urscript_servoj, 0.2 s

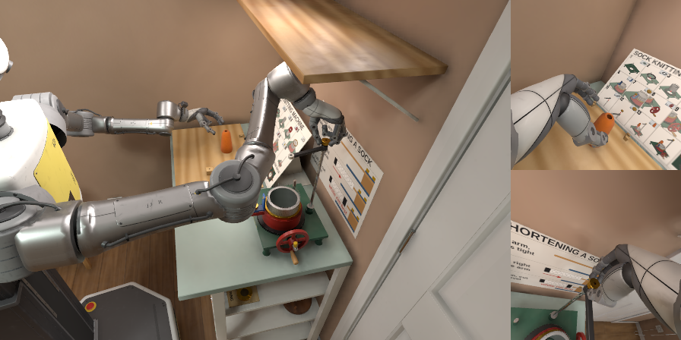R joints 87 22 -59 68 38 -98 81, 826 -52 382, 11 -6 -99, 88 -47 13, 18, tips 16 34 134, 25 68 135, 6 67 134, -11 44 65. L joints -2 55 -11 108 14 -36 111, 636 486 135, 64 -50 -58, -62 -79 0, 68, tips 12 -9 133, 26 -93 135, 7 -93 135, -11 -43 71. Torso joints 737. Base. Camera 345 -651 898, 30 69 -66, 93 -37 4
servoj([1.5133, 0.3897, -1.0234, 1.1791, 0.6649, -1.7052, 1.4071]) # right
rq_move(212) # right
set_thumb([0.016, 0.034, 0.134]) # right
set_index([0.025, 0.068, 0.135]) # right
set_middle([0.006, 0.067, 0.134]) # right
set_ring([-0.011, 0.044, 0.065]) # right
servoj([-0.0294, 0.9526, -0.1838, 1.8772, 0.2457, -0.6303, 1.9448]) # left
rq_move(87) # left
set_thumb([0.012, -0.009, 0.133]) # left
set_index([0.026, -0.093, 0.135]) # left
set_middle([0.007, -0.093, 0.135]) # left
set_ring([-0.011, -0.043, 0.071]) # left
set_torso([0.737])
set_base([0.000, 0.000, 0.0000])

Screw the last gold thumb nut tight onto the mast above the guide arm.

servoj([1.6010, 0.2447, -1.0823, 0.8909, 0.6637, -1.8233, 1.5981]) # right
rq_move(248) # right
set_thumb([0.017, 0.054, 0.127]) # right
set_index([0.024, 0.059, 0.132]) # right
set_middle([0.006, 0.061, 0.132]) # right
set_ring([-0.011, 0.044, 0.063]) # right
servoj([-0.0281, 0.9494, -0.1849, 1.8741, 0.2454, -0.6287, 1.9418]) # left
rq_move(88) # left
set_thumb([0.011, -0.009, 0.133]) # left
set_ring([-0.011, -0.044, 0.071]) # left
set_torso([0.738])
set_base([0.000, 0.000, -0.0004])
